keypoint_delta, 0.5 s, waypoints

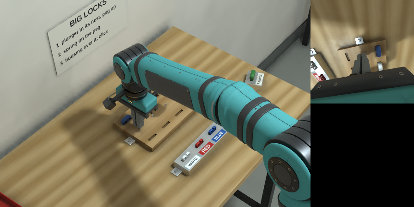R -81 1094 969, 0 100 0, -76 0 65, 3. Camera 1141, -2 72 69, 100 3 0

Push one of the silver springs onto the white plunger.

R562469447497501504504501498
